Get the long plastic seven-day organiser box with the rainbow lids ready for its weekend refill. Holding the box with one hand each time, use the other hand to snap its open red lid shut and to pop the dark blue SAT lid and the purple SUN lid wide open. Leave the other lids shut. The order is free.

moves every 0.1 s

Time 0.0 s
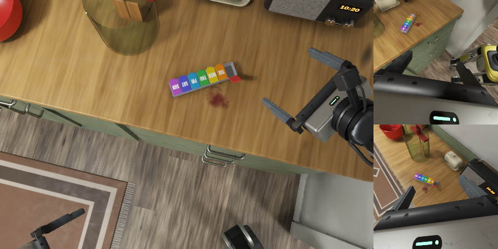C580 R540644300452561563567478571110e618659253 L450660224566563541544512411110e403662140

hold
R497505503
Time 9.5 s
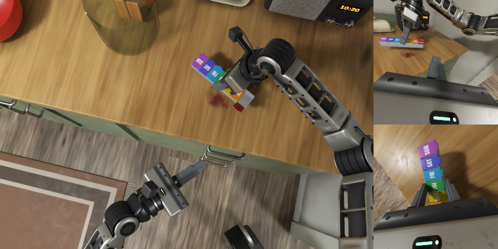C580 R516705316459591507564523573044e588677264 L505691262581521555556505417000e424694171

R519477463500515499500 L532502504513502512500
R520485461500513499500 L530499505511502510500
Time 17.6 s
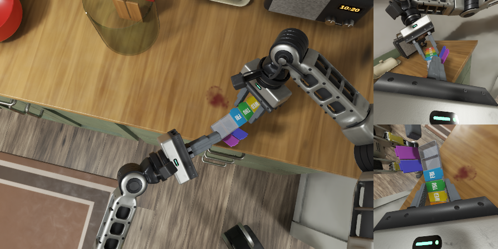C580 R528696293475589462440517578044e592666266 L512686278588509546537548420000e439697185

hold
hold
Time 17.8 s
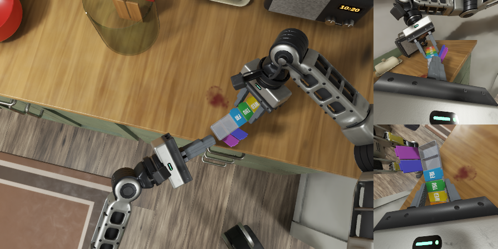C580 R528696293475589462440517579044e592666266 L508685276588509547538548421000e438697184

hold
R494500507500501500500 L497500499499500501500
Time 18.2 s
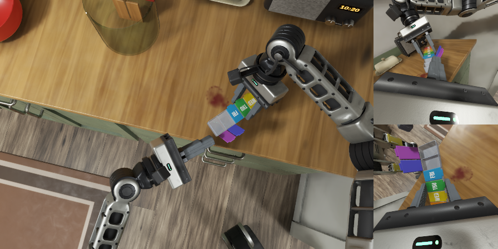C580 R526696296474589462441517579044e588665267 L508685276588511547537547420000e436696183

R476505527498513497500 L474489474492500516540
R476508527499516496500 L471482463490500519540
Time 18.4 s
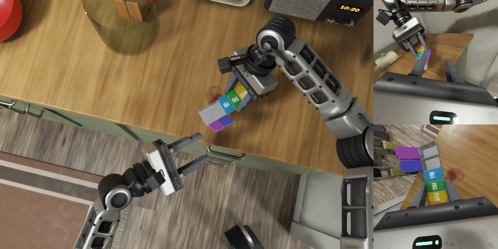C580 R522697301473589463448519583044e581664269 L503683272586521546533547418046e427688181

R478513526500517496500 L475480460490501518540
R480518524499518496500 L485485471493501512538
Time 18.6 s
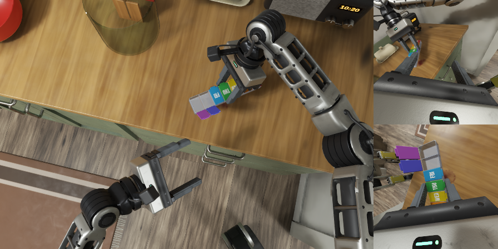C580 R515700308471589466462522590044e574663270 L496678261581540543525544414089e419679177

R482523521499518496500 L493492485497500506500
R487525516500514497500 L498498494
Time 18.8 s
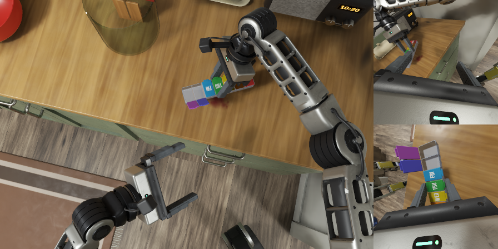C580 R511704312470590469475524594044e567663270 L494676257578545543523543413110e417676175

R492523510501509498500
R496519505
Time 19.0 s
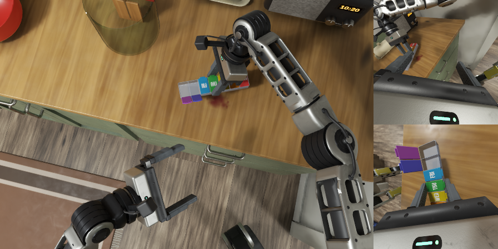C580 R510708314469590471481524595044e564664269 L494676257578546542522543413110e416676175

R498514502
R499510501
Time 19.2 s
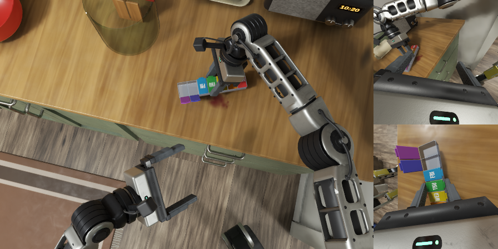C580 R509713315469591472483524596044e563665269 L494676257578545542522543412110e416676175

R500507501
R500504500
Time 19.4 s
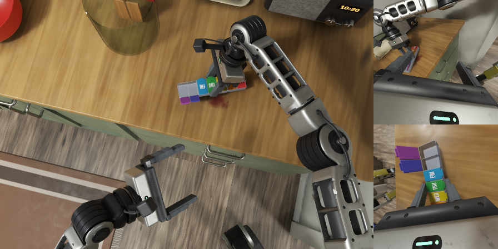C580 R509715315469591472483524596044e563666269 L494676257578545542522543412110e417676175

hold
hold
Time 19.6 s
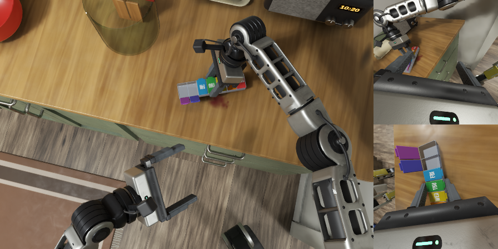C580 R509715315469591472483524596044e563666269 L494676257578545542522543412110e417676175

R500500500500501500516
hold
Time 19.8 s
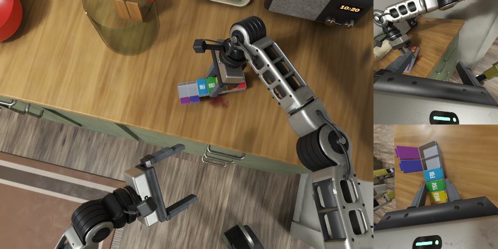C580 R509715315469591472484524596052e563666269 L494676257578545542522543412110e417676175

hold
hold
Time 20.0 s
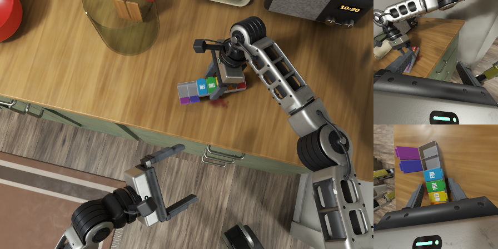C580 R509715315469591472484524596060e563666269 L494676257578545542522543412110e417676175

R501498501
R504490503
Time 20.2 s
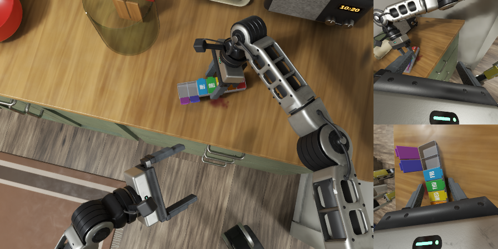C580 R509714316469591472484524596060e563666269 L494676257578545542522543412110e417676175

R507480505
R512468506
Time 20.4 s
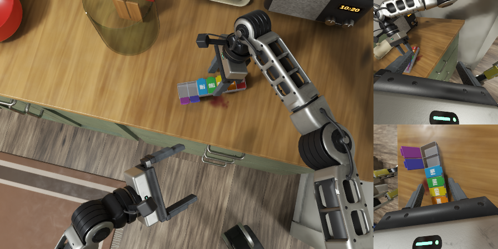C580 R510711317469591472484524596060e563664269 L494676257578545542522543412110e417676175

R516458505499500500532
R518455501
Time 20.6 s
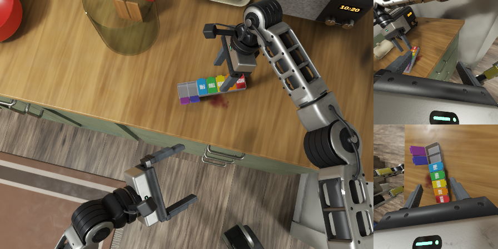C580 R515699318468591472484524596083e565659270 L494676257578545542522543412110e417676175

R517458495500500500540
R514468492500499500518
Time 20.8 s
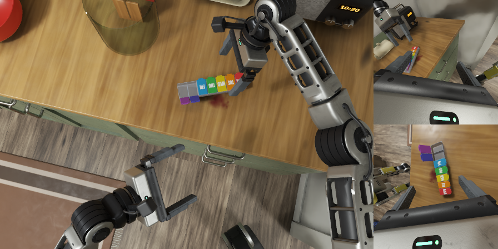C580 R518690317468591472484524596110e569656270 L494676257578545542522543412110e417676175

R510479491
R505489494500500500500
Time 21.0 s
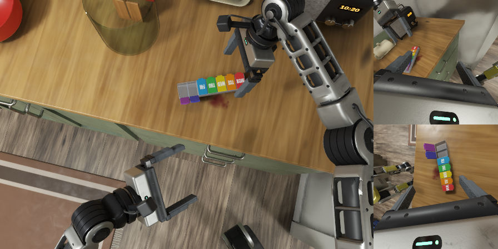C580 R520686315469591472483524596110e573655270 L494676257578545542522543412110e417676175

hold
hold
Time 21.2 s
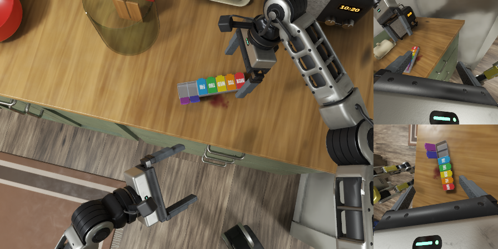C580 R521686315468591472484524596110e574655270 L494676257578545542522543412110e417676175

hold
hold
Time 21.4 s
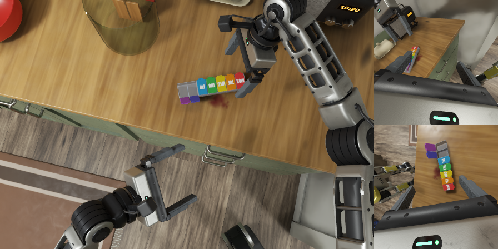C580 R520686315469591472483524596110e574655270 L494676257578545542522543412110e417676175

hold
hold
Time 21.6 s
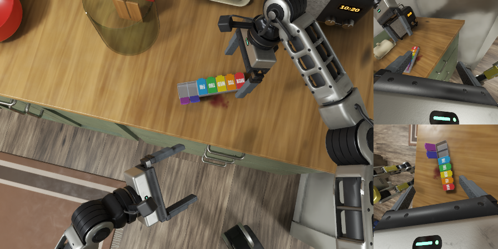C580 R520686315469591472483524596110e574655270 L494676257578545542522543412110e417676175

hold
hold
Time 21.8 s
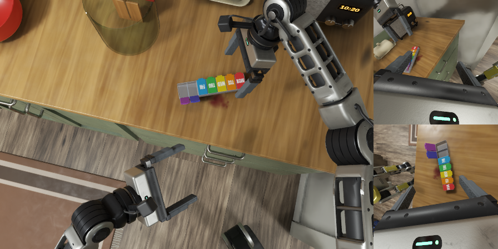C580 R520686315469591472483524596110e574655270 L494676257578545542522543412110e417676175

hold
hold
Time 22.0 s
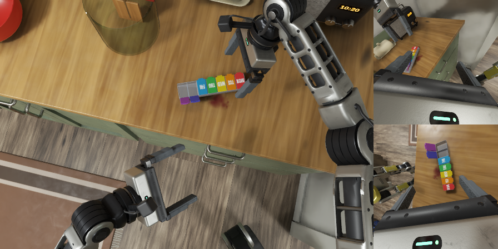C580 R520686315469591472483524596110e574655270 L494676257578545542522543412110e417676175

done
